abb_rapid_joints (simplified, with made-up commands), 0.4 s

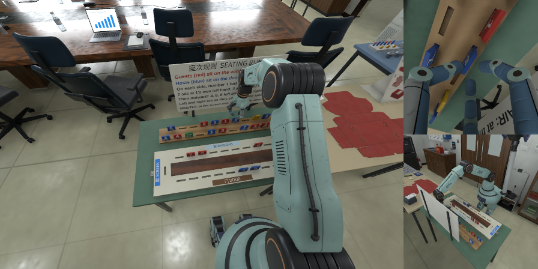R joints 4 50 70 0 53 -9, 602 -45 60, -2 0 -100, 100 9 -2, 27, tips 0 -22 147, 19 11 147, -19 11 147. Torso joints 278. Base. Camera 43 205 719, 55 -4 -83, -7 -100 0
MoveAbsJ [4.0,50.3,69.9,0.4,53.2,-9.1], v10, fine, tool0;
g_MoveTo 27.4;
Set_thumb [0.0,-21.8,146.6];
Set_index [18.8,11.2,146.5];
Set_middle [-18.7,10.6,146.6];
Set_torso [277.5];
Set_base [0.0,0.0,0.0];

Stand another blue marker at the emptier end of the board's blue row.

MoveAbsJ [4.0,52.4,69.4,0.4,51.4,-9.2], v60, fine, tool0;
g_MoveTo 17.5;
Set_thumb [0.0,-16.8,146.6];
Set_index [14.8,8.2,146.5];
Set_middle [-14.7,8.6,146.6];
Set_base [0.1,0.0,0.0];
